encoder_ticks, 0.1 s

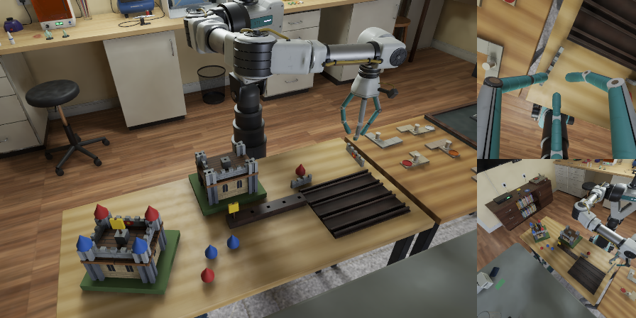R joints 102 10 -97 86 -83 85 1, 482 110 105, 0 0 -100, -28 -96 1, 34, tips 0 -23 199, 20 12 199, -20 12 199. Torso joints 276. Base. Camera 1082 -665 720, -69 38 -61, 51 86 -4
3204,2164,945,3023,1100,3016,2059,34,0,-23,199,20,12,199,-20,12,199,276,0,0,2048

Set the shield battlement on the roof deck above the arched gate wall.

3171,2146,927,3006,1070,2983,2068,33,0,-24,199,20,12,199,-20,12,199,276,0,0,2048
